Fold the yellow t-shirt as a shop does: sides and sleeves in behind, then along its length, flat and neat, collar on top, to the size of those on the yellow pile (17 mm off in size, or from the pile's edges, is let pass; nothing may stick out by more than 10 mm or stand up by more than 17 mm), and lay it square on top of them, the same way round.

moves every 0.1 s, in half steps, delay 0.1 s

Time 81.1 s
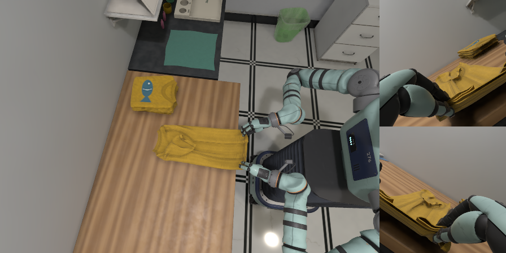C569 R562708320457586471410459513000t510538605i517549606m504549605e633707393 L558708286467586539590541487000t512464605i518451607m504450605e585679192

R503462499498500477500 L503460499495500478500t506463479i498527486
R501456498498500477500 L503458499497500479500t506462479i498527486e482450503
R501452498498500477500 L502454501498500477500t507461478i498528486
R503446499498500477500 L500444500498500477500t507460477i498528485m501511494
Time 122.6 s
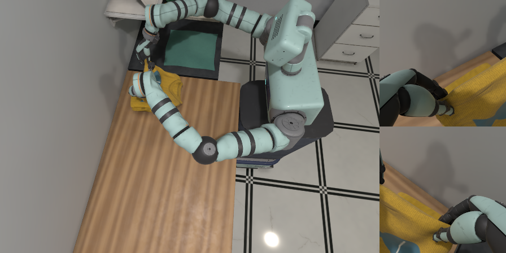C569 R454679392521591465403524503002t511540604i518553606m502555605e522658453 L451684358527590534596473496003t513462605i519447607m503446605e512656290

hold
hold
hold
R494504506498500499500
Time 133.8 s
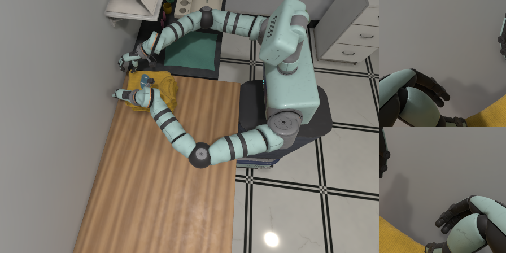C569 R427695395465592481406465502026t513520605i518559605m504558605e520672452 L426695361468588535594535498042t525496605i518441605m503441606e511670288

Lt515516495
Lt517508494
Lt518503494
Lt518500493
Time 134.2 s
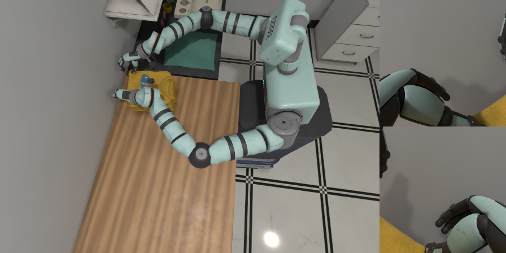C569 R427695395465592481406465502026t513520605i518559605m504558605e520672452 L426695361468588535594535498057t544511599i518441605m503441606e511670288

Lt518499492
Lt517498492
Lt516497491
Lt515496490
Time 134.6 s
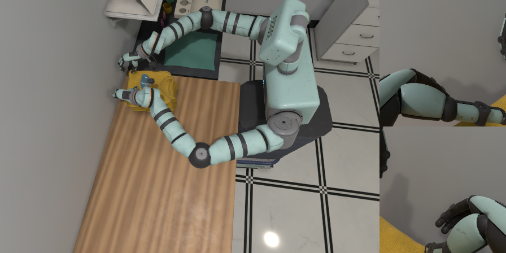C569 R427695395465592481406465502026t513520605i518559605m504558605e520672452 L426695361468588535594535498055t565509589i518441605m503441606e511670288

Rt507492500 Lt515496489
Rt515479499 Lt514495488
Rt515474499 Lt512495488
Rt515479498 Lt512494487
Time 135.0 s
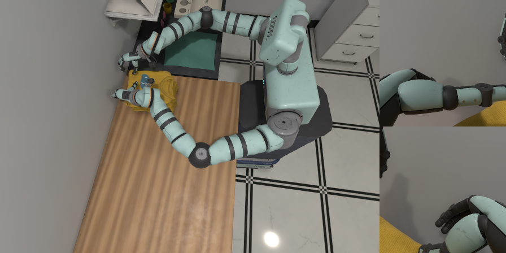C569 R427695395465592481406465502038t522508605i518559605m504558605e520672452 L426695361468588535594535498051t581505578i518441605m503441606e511670288

Rt515484495 Lt510495487
Rt517492494 Lt509495487
Rt518496493 Lt509494486
Rt518500493 Lt507494486
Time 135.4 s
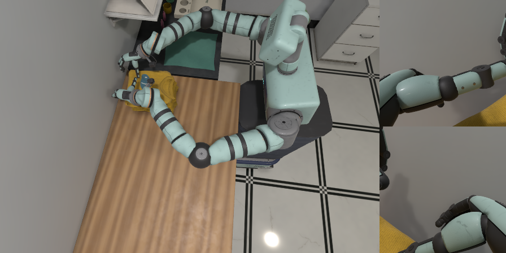C569 R427695395465592481406465502057t541489600i518559605m504558605e520672452 L426695361468588535594535498044t593498562i518441605m503441606e511670288

Rt517501492 Lt507493486
Rt515502492 Lt505492486
Rt515502492 Lt504494488
Rt513503492 Lt503494488
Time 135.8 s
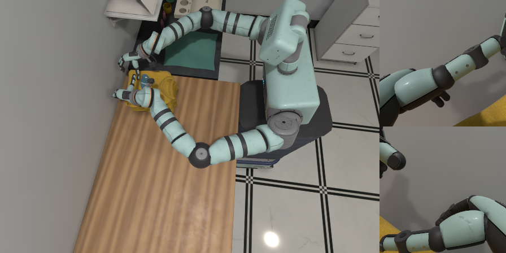C569 R427695395465592481406465502056t564490590i518559605m504558605e520672452 L426695361468588535594535498034t602488543i518441605m503441606e511670288

Rt513503491
R502496501499500502500t513505490
R502496504t512504490 L503498499502500501500
R500498507496498502500t512505488 L501498498502502501500
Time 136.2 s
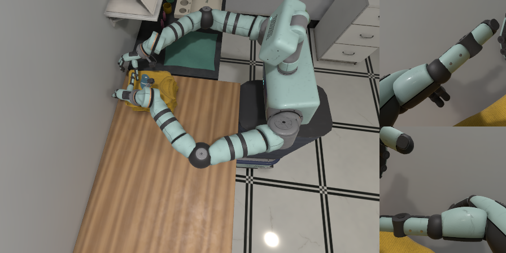C569 R427695395465592481407464502052t578494580i518559605m504558605e520672452 L426695361468588535594535498031t603485535i518441605m503441606e511670288

R499498509493498503500t512506486 L500496496502502501500
R500498512492498502500t511506486 L499496494502502501500
R500498512492498502500t510507485 L499498494503502502500
R498500511492498502500t509507485
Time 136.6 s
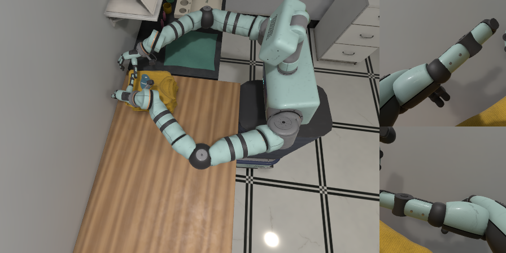C569 R426695397464590475407463502045t592501564i518559605m504558605e521673454 L425695360468587537593536497031t603485535i518441605m503441606e511671287

R496500510492498502500t508508484 L501500498503502499500
R499500509493498503500t506508484 L499500497503502499500
R501502506493498503500t505508483 L499500497503502502500
R501502503492498502500t503506487 L501502498
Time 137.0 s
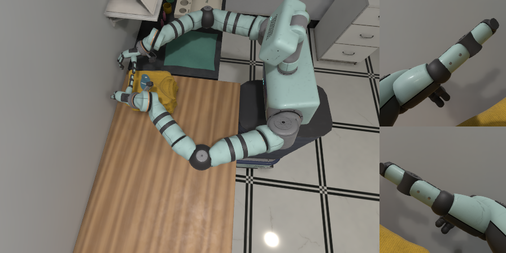C569 R425695399463588470408462503035t601511545i518559605m504558605e522674456 L425695359468586539593536497031t603485535i518441605m503441606e511672286

R499506502493498503500 L503504499502502501500
R499510502 L503508499502502501500
R500518500499500502500 L503516499501500503500
R501524498501500503500 L503524499
